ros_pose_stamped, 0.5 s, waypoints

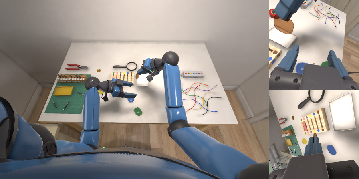R 577 54 956, 21 62 -75, 1 -77 -64, 2. L 465 85 921, 29 -82 -50, -91 -39 12, 76. Camera 97 11 1538, 52 8 -85, 16 -99 0
right_pose: {position: {x: 0.5768, y: 0.0544, z: 0.9563}, orientation: {x: -0.936, y: 0.031, z: -0.099, w: 0.337}}
right_gripper: {position: 0.0017}
left_pose: {position: {x: 0.4649, y: 0.0846, z: 0.9206}, orientation: {x: 0.739, y: -0.452, z: 0.387, w: 0.315}}
left_gripper: {position: 0.0759}

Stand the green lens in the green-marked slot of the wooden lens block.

right_pose: {position: {x: 0.6144, y: 0.0990, z: 0.9343}, orientation: {x: -0.985, y: -0.022, z: -0.124, w: 0.117}}
right_gripper: {position: 0.0000}
left_pose: {position: {x: 0.4015, y: 0.0530, z: 0.8856}, orientation: {x: 0.855, y: -0.390, z: 0.304, w: 0.158}}
